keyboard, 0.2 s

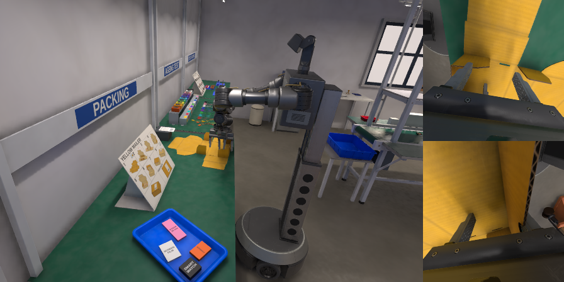R 160 752 1499, 5 93 -36, 97 -12 -19, 79. L 92 692 1416, 1 100 0, -98 1 19, 84. Base. Camera 774, 3 42 91, 100 -8 0

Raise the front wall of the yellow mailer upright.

L> a16 r22 w3
